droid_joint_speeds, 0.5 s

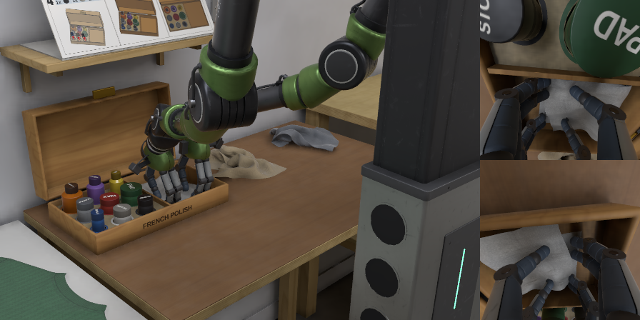R joints -24 18 52 -16 -30 -147, 575 -8 847, 0 11 -99, -100 -7 -1, 31, tips 0 -24 145, 12 23 146, -12 23 146. L joints -17 13 59 -17 -33 -146, 574 78 848, 1 -10 -99, 100 7 0, 29, tips 0 24 145, 12 -22 146, -12 -23 146. Torso joints 826. Base. Camera -597 809 1527, 71 -59 -39, -64 -77 1

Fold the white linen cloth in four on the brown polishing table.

[-0.01, -0.02, 0.03, 0.00, -0.01, 0.01, 1.00, 0.000, 0.047, -0.016, 0.000, -0.042, -0.013, 0.000, -0.044, -0.013, -0.01, -0.03, 0.05, 0.00, -0.02, 0.01, 1.00, 0.000, -0.045, -0.014, 0.000, 0.042, -0.011, 0.000, 0.039, -0.011, 0.000, 0.000, 0.000, 0.000]
